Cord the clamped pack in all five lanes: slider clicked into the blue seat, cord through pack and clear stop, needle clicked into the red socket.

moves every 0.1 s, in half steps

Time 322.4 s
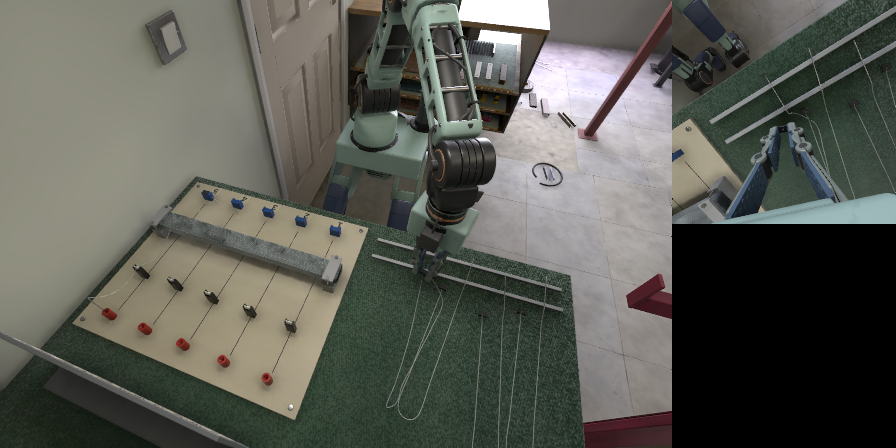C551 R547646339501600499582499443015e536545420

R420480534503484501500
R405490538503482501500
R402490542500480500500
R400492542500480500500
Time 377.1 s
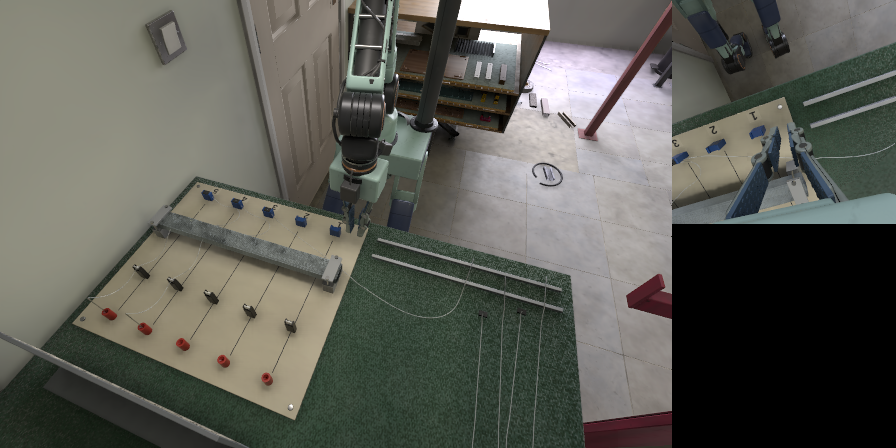C551 R516644364500600500591500459015e524536442

R604502463499504498500
R604500465499504498500
R604502463499504498500
R605502460499504498500
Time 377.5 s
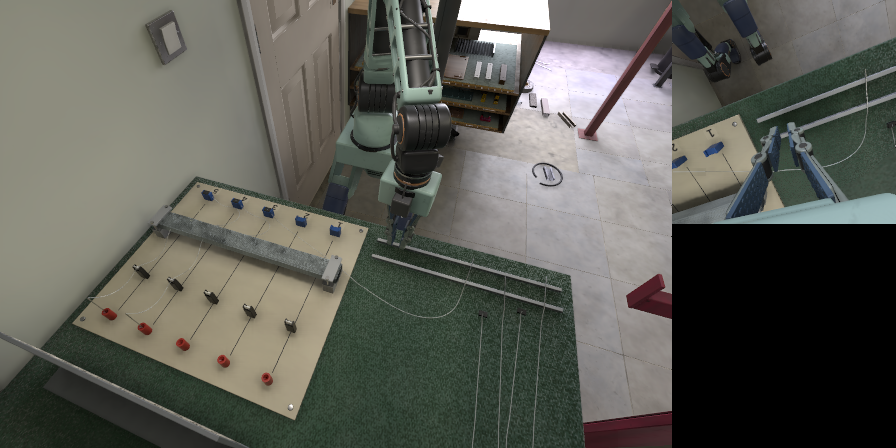C551 R538644356500600500590500457015e528538434

R603502461500504500500
R606500462500504500500
R604504463497504499500
R596508465497504499500
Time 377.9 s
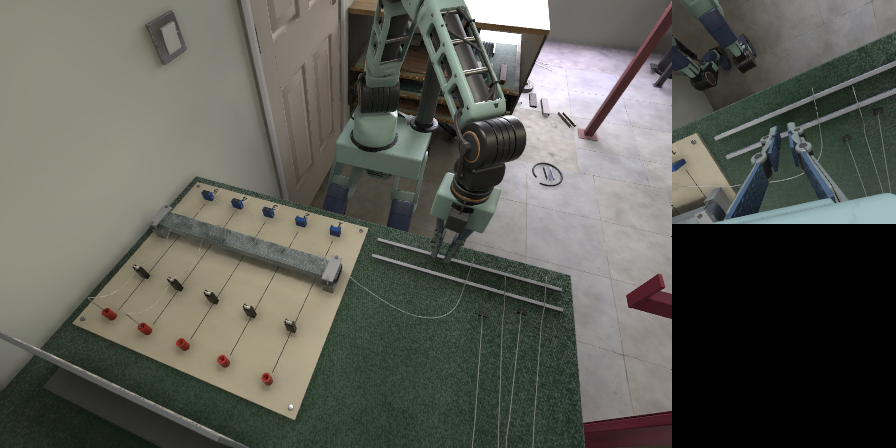C551 R561644347500600501589500454015e534543424

R578518473
R557528480
R530524488499500498500
R513512494
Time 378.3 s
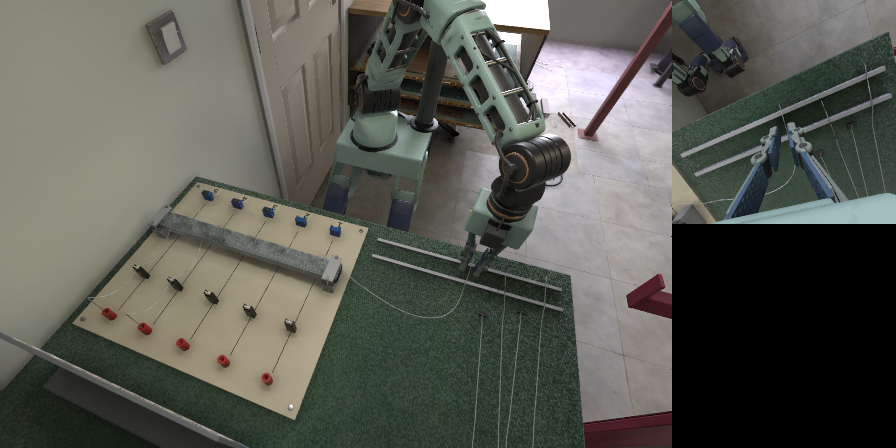C551 R574649343500600501588500453015e540548417

R504504499
hold
hold
hold
